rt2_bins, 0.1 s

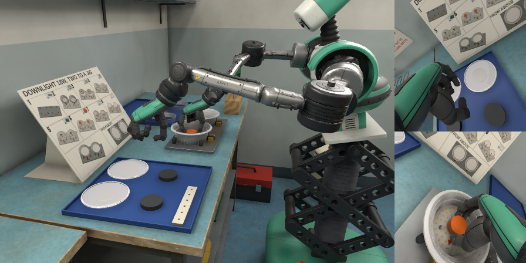R 552 156 821, 5 -1 -100, 100 0 5, 33, tips 15 21 124, 24 70 126, 7 70 125, -10 43 56, -22 42 51. L 589 468 904, -1 0 -100, -98 -18 1, 14, tips 17 -26 106, 18 -68 108, 6 -44 74, -10 -40 66, -21 -39 59. Base. Camera 279 1169 1229, 22 -91 -36, -97 -24 0

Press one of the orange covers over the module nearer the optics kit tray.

0 128 127 126 128 128 128 204 128 128 128 128 128 128 128 128 128 128 128 128 128 128 128 128 128 128 128 128 128 216 128 128 128 128 128 128 128 128 128 128 128 128 128 128 128 128 128 128
